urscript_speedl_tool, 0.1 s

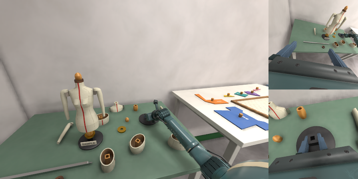R 100 477 650, -30 60 74, 93 0 38, 29. L -503 203 -9, 5 44 89, 100 -8 -2, 110. Base. Head -27 22. Camera 1225, 0 38 93, 100 0 0

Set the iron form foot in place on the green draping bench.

speedl(in_tool([0.061, 0.050, 0.017, 0.04, -0.01, -0.01]), a=5) # right
rq_move(216) # right
speedl(in_tool([0.000, 0.000, 0.000, 0.00, 0.00, 0.00]), a=5) # left
rq_move(0) # left
set_base([0.000, 0.000, 0.00])
set_head([0.00, 0.00])
